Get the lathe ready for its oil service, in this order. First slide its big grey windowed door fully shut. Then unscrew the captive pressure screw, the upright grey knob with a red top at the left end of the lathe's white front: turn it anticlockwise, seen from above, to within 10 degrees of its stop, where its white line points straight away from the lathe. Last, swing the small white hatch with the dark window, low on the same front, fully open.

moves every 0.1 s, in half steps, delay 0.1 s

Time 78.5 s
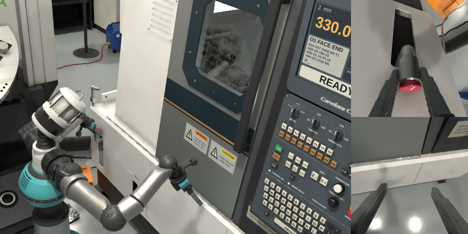C530 R542768553553582523540500409080e466747495 L404838767526579556409499542037e356798673

L499500497498484499500
L499500497
hold
hold
L499500497498494499510
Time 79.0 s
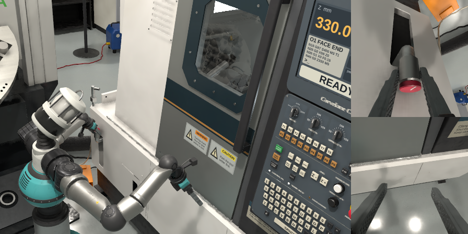C530 R542768552553582523540500409080e466747495 L403838766522578558407499536037e358799672

L499500497498494499509
L498500499498494499500
hold
L492498483
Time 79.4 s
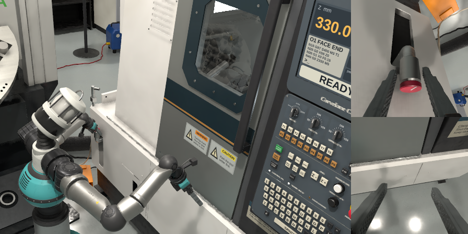C530 R542768552553582523540500409080e466747495 L403838766521579558406500534046e358799672

L482492450
L486496422499502502500
L509512406496508502500
L536530400496512502500
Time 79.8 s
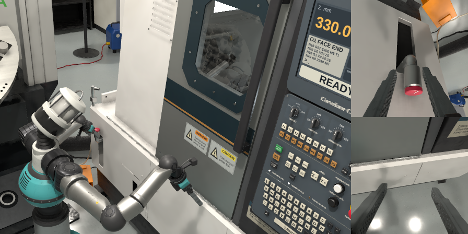C530 R542768552553582523540500409080e466747495 L402838754521579558406500535046e351804666

L559544402495516504500
L571550405493518503500
L572550408493518503500
L573550406493518503500
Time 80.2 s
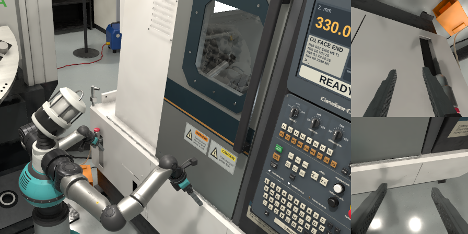C530 R542768552553582523540500409080e466747495 L414847733526582552411499546046e350811657

L573548409493518503500
L573550406492520505500
L573550406495520504500
L573550406495518504500
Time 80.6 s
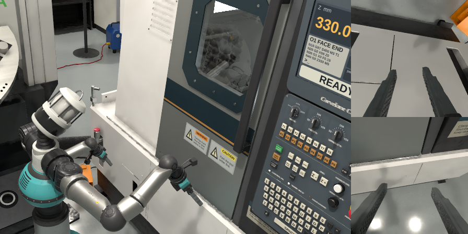C530 R542768552553582523540500409080e466747495 L430858714530585544418499558046e356816649

L573550406493518503500
L573548409493518503500
L572548408493518503500
L574550408493518503500
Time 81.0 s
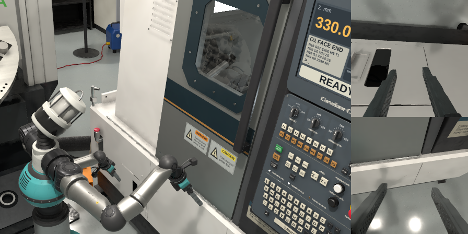C530 R542768552553582523540500409080e466747495 L445869694532587537427499568046e364819642

L576550409495518504500
L577546421495516504500
L583544435496514502500
L581536460497508501500
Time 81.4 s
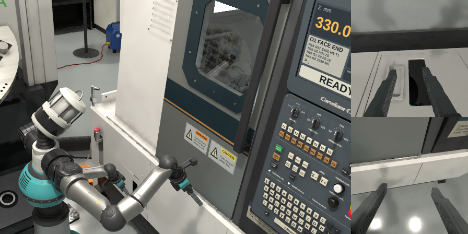C530 R542768552553582523540500408080e466747495 L462879676534589529436499576046e376819635

L572528480497504501500
L560520496
L546516499
L532510499
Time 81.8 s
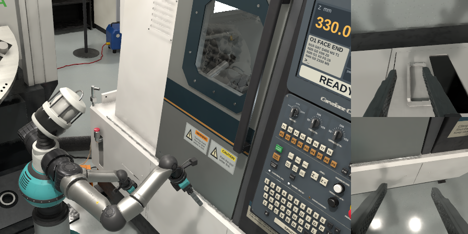C530 R542768552553582523540500409080e466747495 L476885673534590528437500578046e392813635

hold
hold
hold
hold
hold
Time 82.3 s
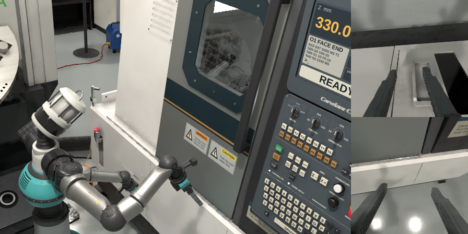C530 R542768552553582523540500409080e466747495 L479886673534590528437500578046e398810635

L507500512500500500460
L513498520500500500460
L511496517500500500460
L502498504500500500465
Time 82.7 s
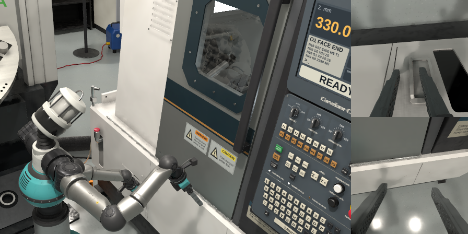C530 R542768552553582523540500409080e466747495 L480886676534590528437500578030e400808637

hold
L500500500
hold
hold
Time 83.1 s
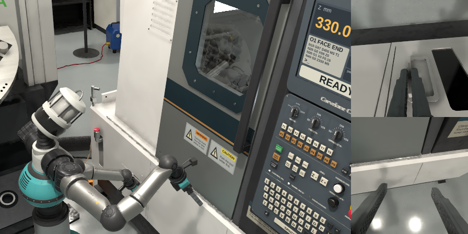C530 R542768552553582523540500409080e466747495 L480885676533590528437499578006e401807637

hold
L502500497
L497500493495504497500
L489500488495510497500
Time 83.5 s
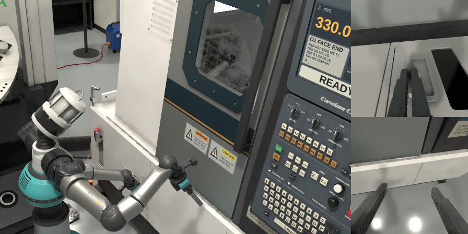C530 R542768552553582523540500409080e466747495 L480885676533590529438498578005e401807637

L476500482495516497500
L461498475497522498500
L446498470496530500500
L438498471494536501500
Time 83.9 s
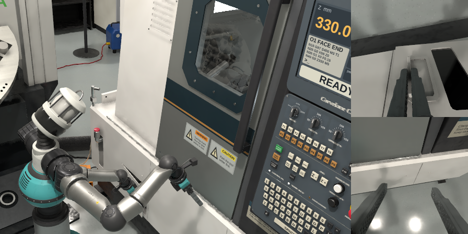C530 R542768552553582523540500409080e466747495 L474886672536590524448498586005e393812636

L425496473494540501500
L415496476494546501500
L408496483495548504500
L403496492497550505500
